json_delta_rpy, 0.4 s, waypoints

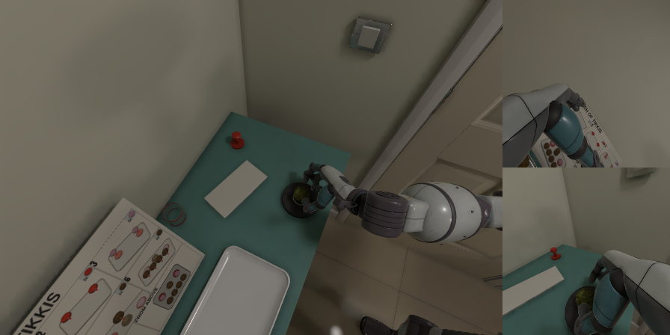R 612 -235 61, 57 21 -80, 35 -94 0, 31, tips 24 23 135, 24 93 137, 9 55 93. L 641 442 251, 60 -79 11, -78 -61 -14, 119, tips 21 13 152, 30 -130 154, 6 -130 154. Base. Camera 578 119 767, 26 -44 -86, -89 -45 -4

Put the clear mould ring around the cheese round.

{"right": {"position": {"x": -10.6, "y": -3.5, "z": 32.9}, "thumb": {"thumb_x": -0.1, "thumb_y": -0.1, "thumb_z": 0.1}, "index": {"index_x": 0.0, "index_y": 0.2, "index_z": 0.1}, "middle": {"middle_x": 0.0, "middle_y": -0.2, "middle_z": -0.5}}, "left": {"position": {"x": -0.1, "y": -0.1, "z": -0.2}}, "base": {"forward": -0.1, "left": -0.2, "turn_left": 0.0}}
